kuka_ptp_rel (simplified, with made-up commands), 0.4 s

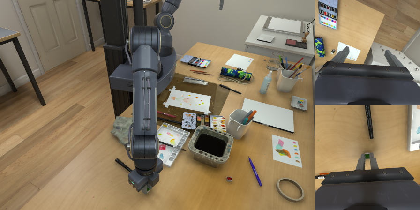R joints 66 45 -11 67 3 50 -45, 219 -718 764, 0 0 -100, 49 87 0, 14. L joints 26 22 -21 61 -7 85 -44, 396 577 1064, 0 0 -100, 0 100 0, 110. Torso joints 487. Base. Camera 342 -1070 1438, -19 75 -63, 97 25 1

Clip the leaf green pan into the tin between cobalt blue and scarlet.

R: PTP_REL {A1 -5.13, A2 -10.11, A3 -1.62, A4 15.10, A5 -2.31, A6 -5.31, A7 2.97}
R: GRIP(9.0)
